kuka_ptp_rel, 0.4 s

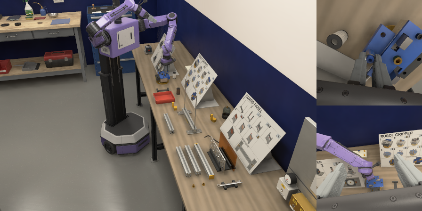R joints 130 39 101 116 86 69 18, 388 48 560, 47 67 -57, 82 -57 0, 94. L joints 107 46 50 118 69 71 31, 419 180 83, 0 0 -100, -29 -96 0, 16. Torso joints 815. Base. Camera 1741 -1558 1138, -53 65 -54, 78 63 -2

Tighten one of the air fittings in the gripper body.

L: PTP_REL {A1 3.48, A2 -2.39, A3 -4.15, A4 -1.07, A5 4.21, A6 -3.60, A7 -50.41}
L: GRIP(0.0)
